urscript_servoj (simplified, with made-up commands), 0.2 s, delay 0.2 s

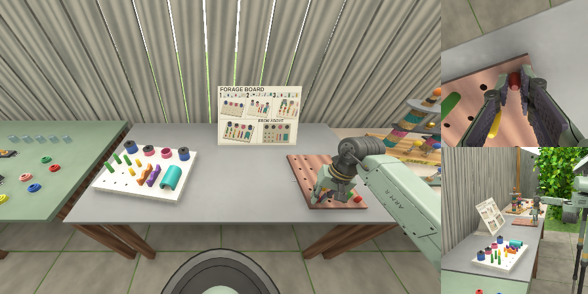R joints 106 92 -84 110 -86 94 -155, 525 -359 38, 0 0 -100, 34 94 0, 16. Torso joints 617. Base. Head 0 42. Camera 239 0 553, 74 0 -67, 0 -100 0
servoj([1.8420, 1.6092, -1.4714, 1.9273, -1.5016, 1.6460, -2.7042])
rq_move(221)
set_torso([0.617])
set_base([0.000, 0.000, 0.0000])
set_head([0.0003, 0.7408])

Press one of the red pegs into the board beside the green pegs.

servoj([1.8385, 1.6454, -1.4236, 1.9225, -1.4512, 1.6781, -2.6980])
rq_move(255)
set_base([0.000, 0.000, -0.0002])
set_head([0.0025, 0.7407])
